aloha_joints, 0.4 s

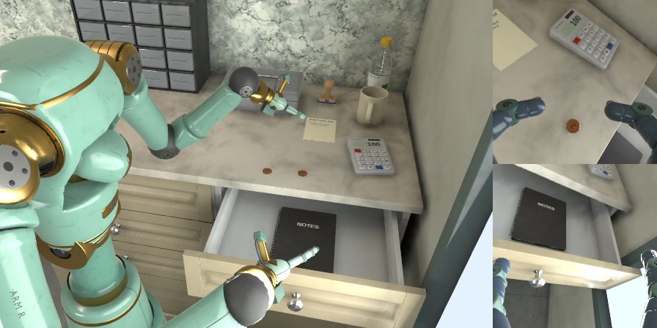R joints 34 39 -44 105 88 -46 14, 404 -18 1009, 25 87 -43, 87 0 50, 83, tips 0 -50 96, 0 49 97. L joints 4 24 25 127 12 -86 121, 376 386 1050, 70 38 -61, 60 -78 20, 35, tips 0 23 84, 0 -23 85. Torso joints 469. Camera 431 -497 1562, -16 78 -60, 98 21 0
[0.077, 0.425, 0.439, 2.218, 0.211, -1.493, 2.105, 0.42, 0.000, 0.023, 0.084, 0.000, -0.023, 0.085, 0.595, 0.687, -0.761, 1.836, 1.543, -0.807, 0.236, 1.00, 0.000, -0.050, 0.096, 0.000, 0.049, 0.097, 0.469]

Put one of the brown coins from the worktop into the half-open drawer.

[0.118, 0.347, 0.212, 1.974, -0.069, -1.462, 2.191, 0.40, 0.000, 0.023, 0.085, 0.000, -0.022, 0.085, 0.593, 0.687, -0.761, 1.835, 1.543, -0.806, 0.235, 1.00, 0.000, -0.050, 0.096, 0.000, 0.049, 0.097, 0.469]
